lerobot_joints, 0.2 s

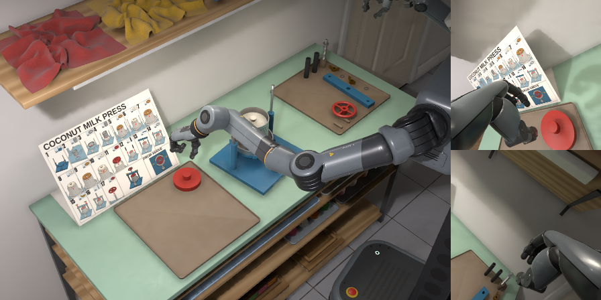R joints -12 61 33 137 57 -73 26, 489 -403 1162, 34 1 -94, 94 0 34, 27, tips 17 25 123, 25 68 124, 6 68 125, -13 40 66. L joints 48 52 -46 68 40 -56 41, 740 402 929, 1 10 -99, -97 -24 -3, 26, tips 17 -17 123, 26 -75 125, 6 -44 74, -13 -40 66. Torso joints 684. Base. Camera -144 1377 2236, 42 -57 -70, -81 -59 0
{"right_j1.pos": -11.8, "right_j2.pos": 60.7, "right_j3.pos": 33.4, "right_j4.pos": 137.2, "right_j5.pos": 57.2, "right_j6.pos": -72.7, "right_j7.pos": 26.4, "right_grip.pos": 28, "right_thumb_x.pos": 17.1, "right_thumb_y.pos": 25.4, "right_thumb_z.pos": 123.4, "right_index_x.pos": 25.5, "right_index_y.pos": 68.3, "right_index_z.pos": 124.3, "right_middle_x.pos": 5.6, "right_middle_y.pos": 68.5, "right_middle_z.pos": 124.9, "right_ring_x.pos": -13.1, "right_ring_y.pos": 40.4, "right_ring_z.pos": 66.2, "left_j1.pos": 47.9, "left_j2.pos": 52.1, "left_j3.pos": -46.5, "left_j4.pos": 67.9, "left_j5.pos": 40.5, "left_j6.pos": -56.4, "left_j7.pos": 41.2, "left_grip.pos": 27, "left_thumb_x.pos": 16.8, "left_thumb_y.pos": -17.3, "left_thumb_z.pos": 123.1, "left_index_x.pos": 26.1, "left_index_y.pos": -75.2, "left_index_z.pos": 124.6, "left_middle_x.pos": 5.6, "left_middle_y.pos": -43.5, "left_middle_z.pos": 74.5, "left_ring_x.pos": -13.1, "left_ring_y.pos": -40.4, "left_ring_z.pos": 66.4, "t1.pos": 683.9, "forward.pos": 0.0, "left.pos": 0.0, "turn_left.pos": 0.0}

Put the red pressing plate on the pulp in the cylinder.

{"right_j1.pos": -11.8, "right_j2.pos": 60.7, "right_j3.pos": 33.4, "right_j4.pos": 137.3, "right_j5.pos": 57.2, "right_j6.pos": -72.7, "right_j7.pos": 26.4, "right_grip.pos": 28, "right_thumb_x.pos": 16.7, "right_thumb_y.pos": 24.8, "right_thumb_z.pos": 123.3, "right_index_x.pos": 25.5, "right_index_y.pos": 68.7, "right_index_z.pos": 124.3, "right_middle_x.pos": 5.6, "right_middle_y.pos": 68.5, "right_middle_z.pos": 124.9, "right_ring_x.pos": -13.3, "right_ring_y.pos": 40.4, "right_ring_z.pos": 66.3, "left_j1.pos": 45.8, "left_j2.pos": 48.1, "left_j3.pos": -48.0, "left_j4.pos": 62.6, "left_j5.pos": 36.7, "left_j6.pos": -51.4, "left_j7.pos": 43.4, "left_grip.pos": 27, "left_thumb_x.pos": 16.0, "left_thumb_y.pos": -18.0, "left_thumb_z.pos": 123.0, "left_index_x.pos": 25.8, "left_index_y.pos": -75.3, "left_index_z.pos": 124.6, "left_middle_x.pos": 5.6, "left_middle_y.pos": -43.5, "left_middle_z.pos": 74.6, "left_ring_x.pos": -13.4, "left_ring_y.pos": -40.7, "left_ring_z.pos": 66.0, "t1.pos": 683.9, "forward.pos": 0.0, "left.pos": 0.1, "turn_left.pos": 0.0}
